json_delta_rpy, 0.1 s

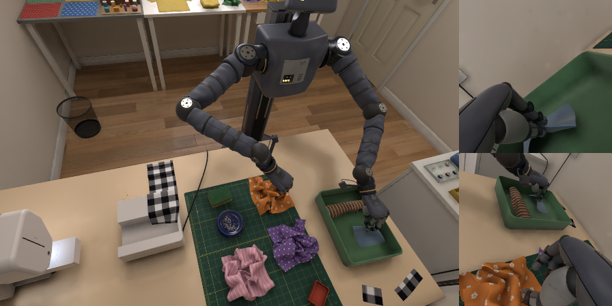R 536 -191 863, -3 12 -99, 73 68 6, 18, tips 15 23 124, 15 70 125, 7 43 74, -10 40 66, -22 40 60. L 775 123 796, 50 -1 -86, -86 8 -50, 0, tips 15 -38 127, 25 -50 125, 7 -50 127, -10 -41 62, -22 -40 56. Base. Camera 874 -573 1677, -54 23 -81, 28 96 8

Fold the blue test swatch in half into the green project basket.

{"left": {"grip": 0.18, "thumb": {"thumb_x": -0.1, "thumb_y": 7.0, "thumb_z": -1.0}, "index": {"index_x": -0.2, "index_y": -4.2, "index_z": -2.0}, "middle": {"middle_x": -0.2, "middle_y": -7.2, "middle_z": -0.1}, "ring": {"ring_x": 0.0, "ring_y": 1.0, "ring_z": 0.2}, "little": {"little_x": 0.1, "little_y": 0.0, "little_z": 1.2}}}
